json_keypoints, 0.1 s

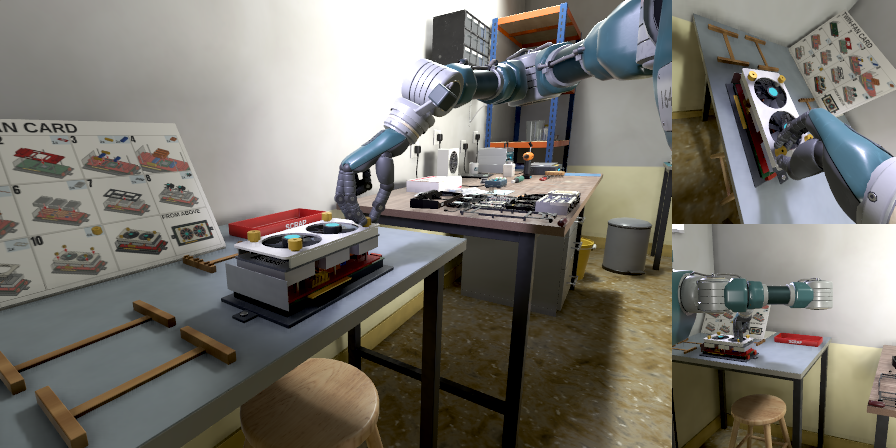R 436 -104 98, 0 1 -100, 84 54 1, 6, tips 10 36 123, 24 54 124, 7 60 125, -10 43 56, -22 42 51. Base. Camera 206 418 213, 47 -86 -22, -88 -48 -3
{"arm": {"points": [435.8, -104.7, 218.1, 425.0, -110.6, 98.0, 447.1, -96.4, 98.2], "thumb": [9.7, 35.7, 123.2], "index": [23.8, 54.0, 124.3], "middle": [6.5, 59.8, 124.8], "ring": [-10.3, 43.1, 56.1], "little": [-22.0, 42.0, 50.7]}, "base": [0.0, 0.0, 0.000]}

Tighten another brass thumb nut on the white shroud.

{"arm": {"points": [437.9, -104.8, 218.7, 429.6, -109.5, 98.6, 446.5, -98.9, 98.7], "thumb": [26.7, 62.6, 111.2], "index": [20.5, 42.9, 119.6], "middle": [5.5, 47.2, 119.0], "ring": [-10.6, 42.6, 55.9], "little": [-21.6, 42.0, 50.6]}}
